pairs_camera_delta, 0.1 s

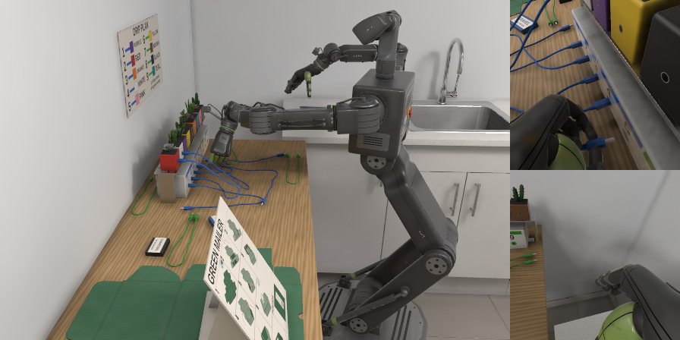R 189 -340 2121, -26 96 7, -78 -26 58, 96, tips 15 -12 123, 21 106 124, 4 106 125, -13 107 122, -28 104 102. L -177 -27 1867, -40 73 56, 6 -59 81, 1, tips 17 -34 106, 19 -56 107, 7 -45 63, -10 -43 56, -22 -42 51. Base. Camera 764, -1 -91 -41

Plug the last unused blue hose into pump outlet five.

R: position x=+0 y=+0 z=+1 thumb thumb_x=+0 thumb_y=+0 thumb_z=+0 index index_x=+0 index_y=+0 index_z=+0 | L: position x=-7 y=-3 z=+3 rotation rx=-0.4 ry=-5.5 rz=-3.6 grip=-1 thumb thumb_x=+1 thumb_y=-11 thumb_z=-6 index index_x=+2 index_y=+10 index_z=-6 middle middle_x=+0 middle_y=+0 middle_z=+0 ring ring_x=+0 ring_y=+0 ring_z=+0 little little_x=+1 little_y=+0 little_z=+0 | base forward=+0 left=+0 turn_left=+0.0
